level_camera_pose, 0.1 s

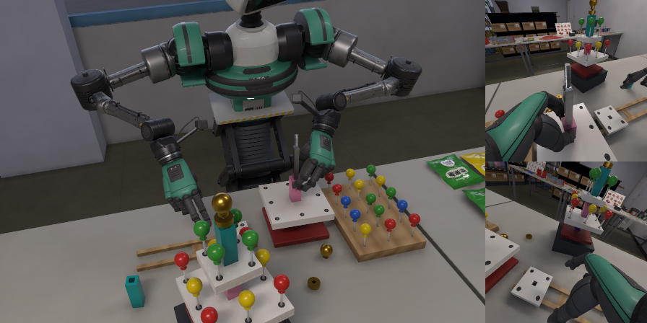R -136 624 724, 29 96 6, 21 0 -98, 96, tips 15 -9 124, 23 101 126, 6 103 125, -9 41 66, -22 39 59. L 104 599 789, -55 83 -10, -18 0 98, 22, tips 15 -28 124, 23 -65 125, 6 -65 125, -10 -43 56, -22 -41 51. Base. Camera 754, -3 56 83, 100 6 0
R466656431529596506521500402096t500500500i500500500m500500500r500500500l500500500 L526650447445583490482500598022t500500500i500500500m500500500r500500500l500500500 B500500500

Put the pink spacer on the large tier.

R475662432537593508521500402096t500501500i500501500 L526650447445583491483500599024i500499500m500499500l501500500
